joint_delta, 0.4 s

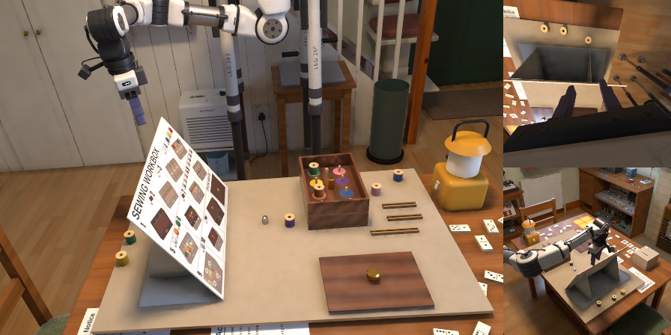R joints 84 104 -84 84 109 -99 -105, 665 -343 346, -3 9 -100, -95 -31 0, 44. Torso joints 689. Base. Camera 1589 -32 789, -83 -5 -56, 1 100 -9

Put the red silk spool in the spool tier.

R502459464436460525481500 T501
